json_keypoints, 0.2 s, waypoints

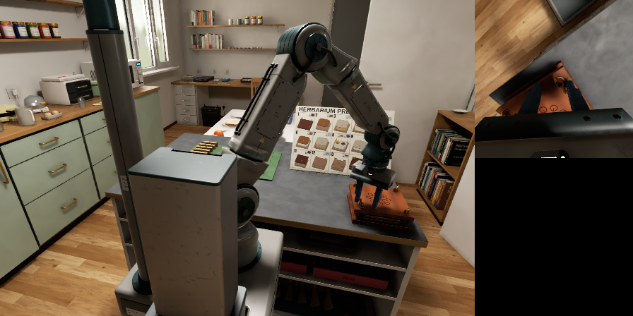R 335 -368 84, 0 0 -100, 50 87 0, 43. Base. Camera -454 -163 560, 88 24 -42, 26 -96 -1
{"arm": {"points": [334.3, -367.6, 203.8, 319.0, -394.8, 83.8, 350.1, -340.5, 83.8]}, "base": [0.0, 0.0, 0.000]}

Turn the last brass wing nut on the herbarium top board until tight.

{"arm": {"points": [344.2, -382.5, 202.7, 329.2, -409.7, 82.7, 360.2, -355.4, 82.8]}}
